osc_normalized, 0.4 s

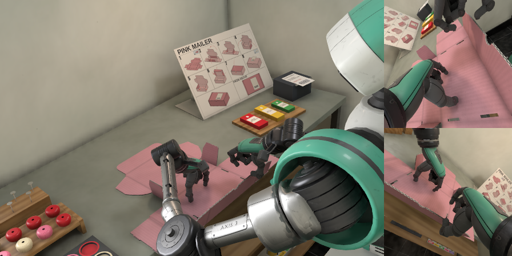R 418 -60 75, 21 1 -98, 98 4 21, 26, tips 16 19 106, 16 75 108, 6 43 74, -10 41 66, -21 39 59. L 521 37 18, -1 1 -100, -19 98 1, 45, tips 15 -6 124, 15 -88 125, 6 -43 73, -10 -41 64, -22 -40 58. Base. Camera -194 723 808, 62 -60 -50, -73 -68 -9

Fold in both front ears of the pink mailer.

[-0.030, -0.397, 0.252, -0.027, 0.247, 0.254, 0.47, 0.000, 0.000, 0.000, 0.000, 0.000, 0.000, 0.000, 0.000, 0.000, 0.000, 0.000, 0.000, 0.000, 0.000, 0.000, -0.061, 0.051, 0.471, 0.001, 0.003, 0.225, 0.26, -0.002, -0.064, 0.000, 0.000, 0.062, 0.000, 0.000, 0.000, 0.000, 0.000, -0.005, 0.008, 0.004, 0.006, 0.006, 0.002, 0.000, 0.000]
